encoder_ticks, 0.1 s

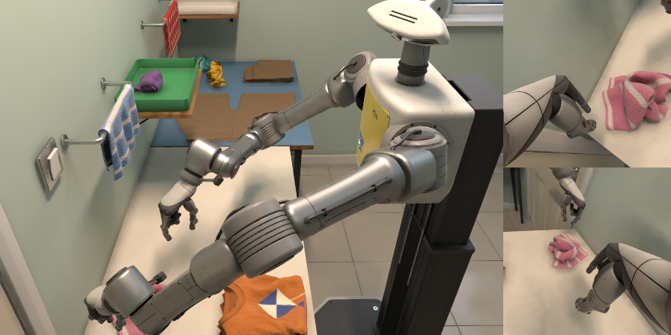R joints 45 24 -53 104 34 -72 41, 631 35 130, -6 10 -99, 84 54 1, 38, tips 12 13 134, 16 88 135, 7 47 80, -11 43 71. L joints 83 54 -129 73 18 10 87, 760 304 92, 3 2 -100, -80 60 -2, 8, tips 16 -33 134, 17 -67 136, 7 -47 81, -11 -43 71. Torso joints 770. Base. Camera 434 958 984, -1 -82 -57, -100 1 -1
2562,2320,1449,3229,2431,1229,2515,38,12,13,134,16,88,135,7,47,80,-11,43,71,2994,2660,579,2873,2255,2166,3037,8,16,-33,134,17,-67,136,7,-47,81,-11,-43,71,770,0,0,2048

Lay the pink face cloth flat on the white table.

2579,2281,1453,3153,2419,1253,2528,32,13,15,134,16,84,135,7,47,80,-11,43,70,3011,2671,568,2918,2282,2109,3093,11,15,-31,134,16,-71,136,7,-47,80,-11,-43,71,770,0,0,2048
